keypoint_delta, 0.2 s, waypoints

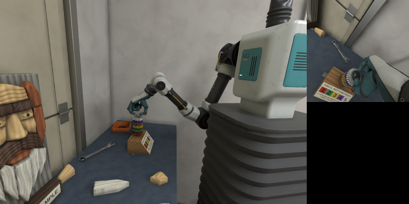R -75 256 766, 0 100 0, -98 0 20, 13, tips 17 27 106, 17 67 108, 7 44 72, -10 40 63, -21 39 57. Base. Camera 1275, 1 23 97, 100 -4 0

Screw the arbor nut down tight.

R500501500500499514500499486t500500500i500500500m499499502r500500502l500500502 B500500500
